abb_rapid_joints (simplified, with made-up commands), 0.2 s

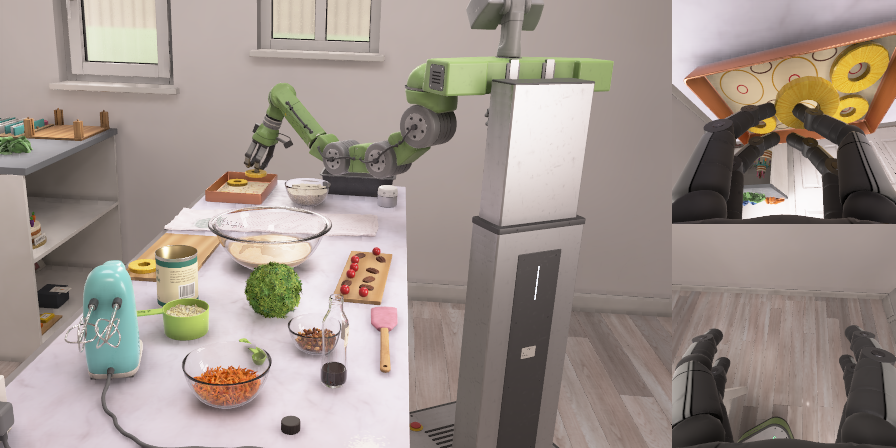R joints 25 -16 92 85 113 156 -157, 480 -381 1150, 64 -30 -71, -42 -91 0, 126, tips 18 -74 147, 18 74 147, -18 74 147, -18 -74 147. L joints 22 49 21 56 122 132 61, 674 479 997, 26 27 -93, -71 70 1, 16, tips 18 16 147, 18 -16 146, -18 -12 145, -18 11 145. Torso joints 634. Base. Camera -1472 1184 1519, 86 -40 -30, -42 -91 3
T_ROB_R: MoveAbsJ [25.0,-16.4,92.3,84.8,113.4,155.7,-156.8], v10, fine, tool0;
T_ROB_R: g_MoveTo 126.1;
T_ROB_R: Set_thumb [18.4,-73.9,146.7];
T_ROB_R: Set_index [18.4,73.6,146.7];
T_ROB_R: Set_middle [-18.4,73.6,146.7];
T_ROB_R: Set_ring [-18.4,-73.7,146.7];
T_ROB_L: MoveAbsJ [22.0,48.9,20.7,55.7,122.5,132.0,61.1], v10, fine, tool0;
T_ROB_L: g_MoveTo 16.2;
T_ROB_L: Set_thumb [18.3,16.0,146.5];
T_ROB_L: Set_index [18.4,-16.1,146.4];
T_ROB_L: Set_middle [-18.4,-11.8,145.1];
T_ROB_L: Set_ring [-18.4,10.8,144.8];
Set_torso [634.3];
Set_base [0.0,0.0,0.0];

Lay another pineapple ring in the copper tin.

T_ROB_R: MoveAbsJ [25.0,-16.5,92.4,84.8,113.4,155.8,-156.8], v10, fine, tool0;
T_ROB_L: MoveAbsJ [21.4,50.5,19.1,54.6,124.2,129.9,62.4], v80, fine, tool0;
T_ROB_L: g_MoveTo 1.3;
T_ROB_L: Set_thumb [18.3,12.7,145.5];
T_ROB_L: Set_index [18.4,-11.9,144.9];
T_ROB_L: Set_middle [-18.4,-11.7,145.2];
T_ROB_L: Set_ring [-18.4,10.7,144.8];
Set_base [-0.2,0.0,0.0];
